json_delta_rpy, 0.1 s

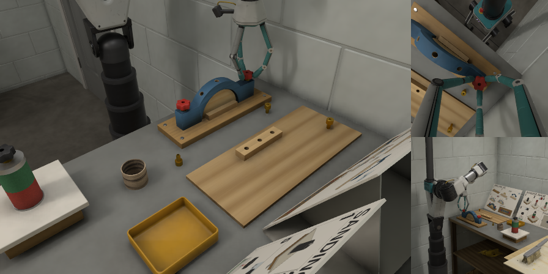R 402 257 89, 0 0 -100, -29 96 0, 30, tips 0 -21 199, 19 10 199, -18 11 199. Camera 1062 -261 517, -69 39 -62, 52 85 -4

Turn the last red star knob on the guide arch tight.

{"arm": {"rotation": {"roll": 0.0, "pitch": 0.0, "yaw": 10.7}, "grip": 0.18, "index": {"index_x": 1.2, "index_y": 0.0, "index_z": 0.1}}}
